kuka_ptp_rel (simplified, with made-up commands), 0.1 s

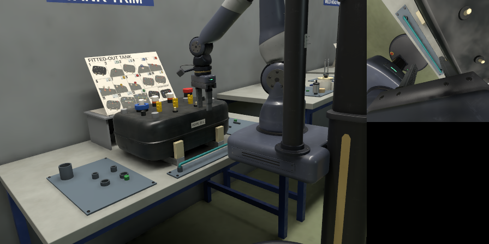R joints -15 15 118 -1 48 -59, 343 73 212, 0 -1 -100, 96 -27 1, 59. Torso joints 495. Base. Camera -418 839 447, 73 -63 -26, -66 -74 -7

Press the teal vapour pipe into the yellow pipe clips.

PTP_REL {A1 -1.91, A2 0.36, A3 0.35, A4 -0.20, A5 -0.68, A6 -1.60}
